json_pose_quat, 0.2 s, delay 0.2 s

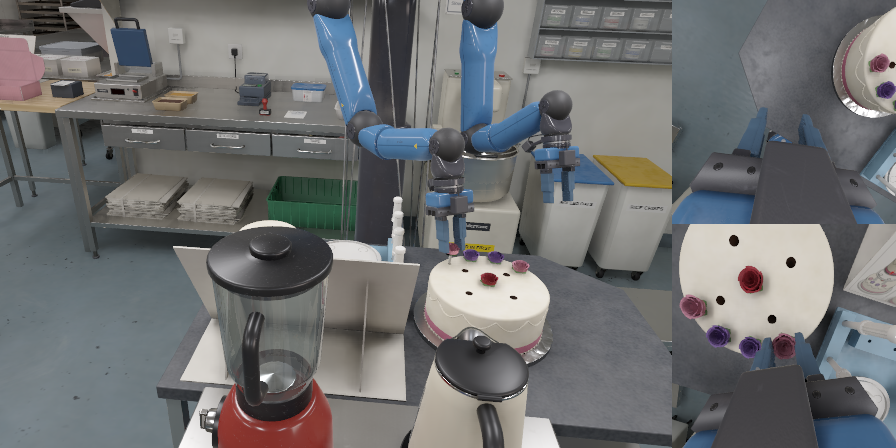R 617 39 154, 29 10 -95, 31 -95 0, 31. L 477 340 211, 35 8 -93, 22 -98 0, 46. Base. Camera 1598 -309 696, -89 8 -44, 7 100 3
{"right": {"position": [0.617, 0.039, 0.154], "rotation": [0.024, -0.975, -0.157, -0.154], "gripper": 0.031}, "left": {"position": [0.477, 0.340, 0.211], "rotation": [0.022, -0.977, -0.109, -0.180], "gripper": 0.046}, "base": [0.000, 0.000, 0.000]}

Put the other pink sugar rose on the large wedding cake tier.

{"right": {"position": [0.616, 0.039, 0.133], "gripper": 0.020}}
